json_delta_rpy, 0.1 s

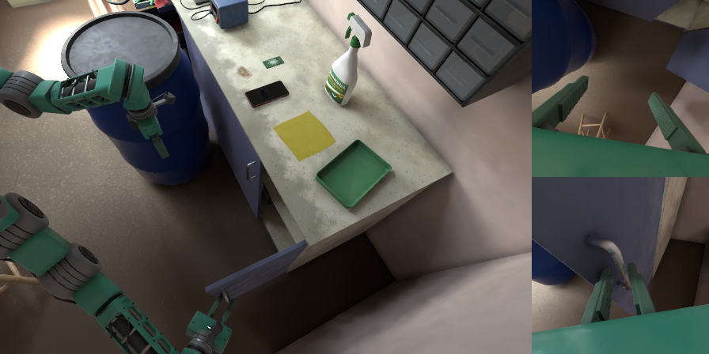R 333 -518 184, 70 54 -47, 61 -79 0, 26. L 329 -27 375, 0 0 -100, 0 -100 0, 104. Base. Camera 381 -583 1106, 23 37 -90, 89 -45 4

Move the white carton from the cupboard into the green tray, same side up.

{"right": {"position": {"x": -4.6, "y": -3.6, "z": 0.1}}, "left": {"position": {"x": 0.7, "y": 0.2, "z": 1.0}, "rotation": {"roll": -0.1, "pitch": -0.2, "yaw": 0.0}}}
